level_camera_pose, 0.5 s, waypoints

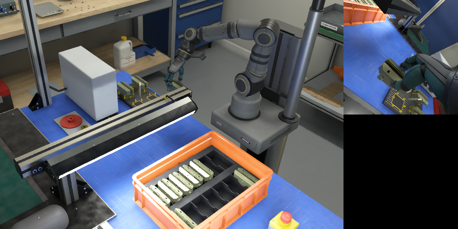R 42 881 1423, 1 100 0, -75 1 -66, 35, tips 13 16 105, 18 64 105, 4 64 105. Base. Camera 1051, 2 59 80, 100 -3 0
R510720606501600500425501434035t500500500i500500500m500500500 B500500500

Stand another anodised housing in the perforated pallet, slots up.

R489732630500600500425500434020t502528491i500481495m500489497
